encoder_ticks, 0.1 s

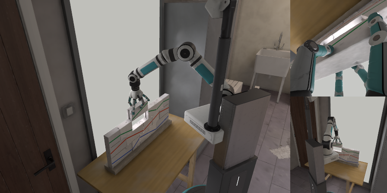R joints -44 38 87 -8 56 19, 509 400 389, 7 -9 -99, 87 49 2, 45, tips 0 -30 145, 93 -34 143, 17 26 145, -17 25 145, -101 -34 138. Torso joints 836. Base. Camera -742 904 1141, 81 -37 -45, -43 -90 -3
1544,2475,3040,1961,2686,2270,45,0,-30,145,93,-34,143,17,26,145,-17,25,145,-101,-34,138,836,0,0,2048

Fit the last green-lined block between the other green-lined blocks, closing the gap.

1545,2487,3043,1960,2672,2272,30,0,-3,130,89,-29,145,18,-1,134,-14,3,135,-96,-31,142,836,0,0,2048
